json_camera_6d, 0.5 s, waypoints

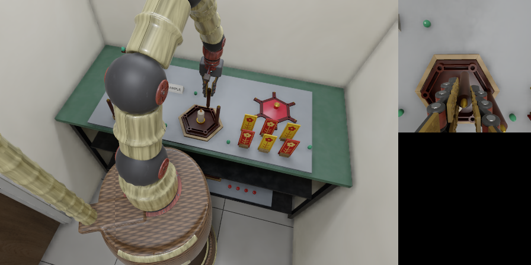R 46 -187 1132, -2 54 84, 98 19 -9, 16. Base. Camera 1039, 2 -54 -84
{"arm": {"position": [0.046, -0.187, 1.132], "rotation": [0.206, -0.822, 0.530, 0.978, 0.187, -0.091], "gripper": 0.016}, "base": [0.000, 0.000, 0.000]}

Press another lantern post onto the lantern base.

{"arm": {"position": [0.064, -0.185, 1.141], "rotation": [0.206, -0.823, 0.530, 0.979, 0.181, -0.098], "gripper": 0.000}, "base": [0.000, 0.000, 0.000]}
